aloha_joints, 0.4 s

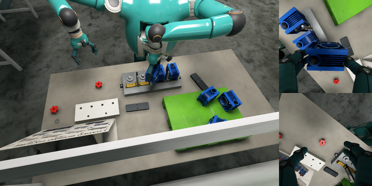R joints 69 113 -48 129 112 -85 -102, 308 -379 222, 0 0 -100, -77 64 0, 95, tips 0 -57 145, 12 56 147, -12 56 147. L joints 113 40 -80 105 -74 85 67, 383 -1 207, 0 0 -100, 93 -36 0, 78, tips 0 49 145, 12 -46 146, -12 -46 147. Torso joints 472. Base. Camera 882 -48 822, -50 -3 -87, -4 100 -1
[1.973, 0.706, -1.393, 1.840, -1.297, 1.477, 1.165, 0.62, 0.000, 0.049, 0.145, 0.012, -0.046, 0.146, -0.012, -0.046, 0.147, 1.199, 1.971, -0.844, 2.251, 1.949, -1.487, -1.777, 0.76, 0.000, -0.057, 0.145, 0.012, 0.056, 0.147, -0.012, 0.056, 0.147, 0.472, 0.000, 0.000, 0.000]

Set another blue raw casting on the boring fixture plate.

[1.991, 0.604, -1.439, 1.916, -1.329, 1.390, 1.639, 0.50, 0.000, 0.010, 0.137, 0.012, -0.016, 0.141, -0.012, -0.015, 0.142, 1.199, 1.972, -0.844, 2.252, 1.949, -1.487, -1.777, 0.76, 0.000, -0.057, 0.145, 0.012, 0.057, 0.147, -0.012, 0.057, 0.147, 0.472, 0.000, 0.000, 0.000]
